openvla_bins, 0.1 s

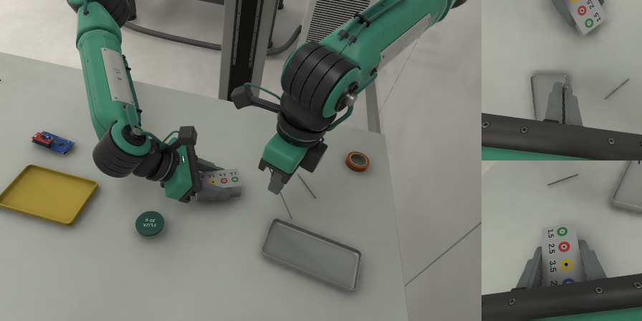R -39 44 668, 73 30 61, 23 74 -63, 44. L 60 40 557, -17 66 73, 53 -57 63, 1. Camera 552, 10 -66 -74

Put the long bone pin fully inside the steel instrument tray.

128 128 127 127 133 134 78 131 131 128 124 132 124 0
